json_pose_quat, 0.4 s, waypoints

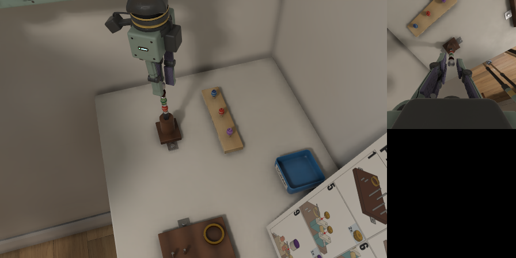R 700 0 974, 0 0 -100, -90 -43 0, 22. Camera 401 -405 1495, 40 43 -81, 70 -72 -4
{"arm": {"position": [0.700, 0.000, 0.974], "rotation": [0.002, 0.845, -0.535, 0.001], "gripper": 0.022}}

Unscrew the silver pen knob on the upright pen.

{"arm": {"position": [0.700, 0.000, 0.973], "rotation": [0.002, 0.755, -0.656, 0.000]}}
